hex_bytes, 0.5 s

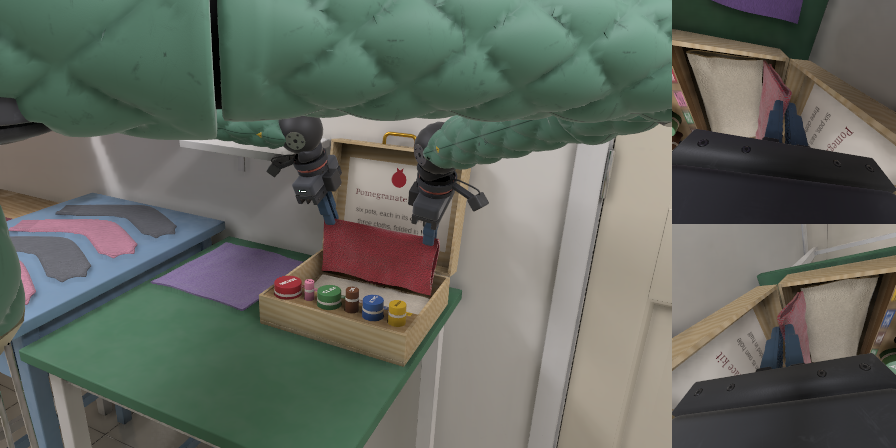R 185 421 1011, 3 93 37, -43 35 -83, 6. L -8 421 1115, 28 93 23, 44 -34 83, 6. Base. Camera 1337, 0 37 93, 100 -1 0

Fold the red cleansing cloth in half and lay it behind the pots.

800800800800800800EED800800800800800800EF7800800800
